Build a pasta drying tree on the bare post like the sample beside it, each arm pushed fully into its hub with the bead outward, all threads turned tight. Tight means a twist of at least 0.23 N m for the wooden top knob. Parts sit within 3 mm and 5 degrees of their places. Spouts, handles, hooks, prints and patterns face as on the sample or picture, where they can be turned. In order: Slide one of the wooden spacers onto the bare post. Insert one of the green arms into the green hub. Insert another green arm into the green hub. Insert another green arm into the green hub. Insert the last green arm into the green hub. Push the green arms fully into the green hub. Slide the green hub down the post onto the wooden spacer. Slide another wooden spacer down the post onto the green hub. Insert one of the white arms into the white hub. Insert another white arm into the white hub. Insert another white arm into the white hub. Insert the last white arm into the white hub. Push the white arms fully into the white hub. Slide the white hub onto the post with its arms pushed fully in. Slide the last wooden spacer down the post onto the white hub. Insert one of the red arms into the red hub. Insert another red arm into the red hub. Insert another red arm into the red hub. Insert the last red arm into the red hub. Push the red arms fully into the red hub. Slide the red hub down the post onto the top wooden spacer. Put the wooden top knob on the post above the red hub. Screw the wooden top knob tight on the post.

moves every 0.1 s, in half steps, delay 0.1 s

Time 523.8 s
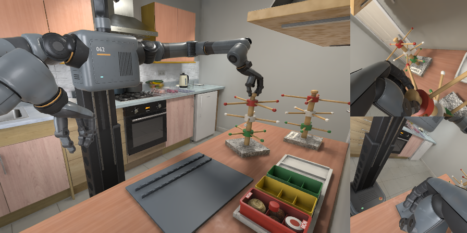C517 R434554360499600500529500596022t517528623i525567625m506566625r487540566e350499363 L601538478504600505406505467023t520474623i525433625m506435625r486458557e525481542

hold
L502502499500504500500t495463484i499520493m500518491
Lt496480494i499510497m500510496
L502500499t500499500i500501500m500501500
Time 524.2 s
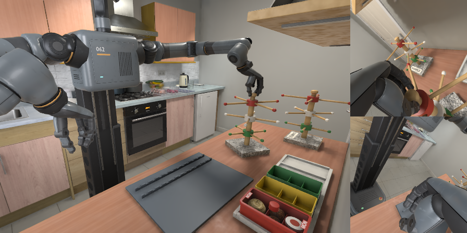C517 R434554360499600500529500596022t517528623i525567625m506566625r487540566e350499363 L601538478504600505406505467023t520474623i525433625m506435625r486458557e525481541

Lt500501500i500499500m500499500
Lt500501500i500499500m500498500
Lt499501500i500498500m500498500
Lt500501500i500497500m500497500
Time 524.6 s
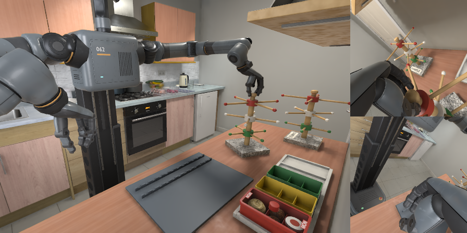C517 R434554360499600500528500596022t517528623i525567625m506566625r487540566e350499363 L601538478504600505405505468029t520477624i526431625m506433625r486458557e525481542

Lt498507499i501492500m500490499r500501504
Lt497513499i501487500m500486499r500502506
Lt497515500i501485500m500484500r500502507
Lt498510500i501491500m500490500r500501505
Lr500500504
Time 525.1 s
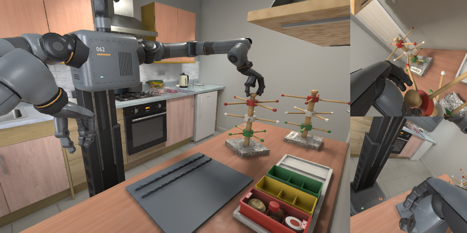C517 R434554360499600500529500596022t517528623i525567625m506566625r487540566e350499363 L601538478504600505405505468054t518489623i527418625m506419625r487460562e525481542

Lt500501500
hold
Lr500500501
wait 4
L498496501
L498492501
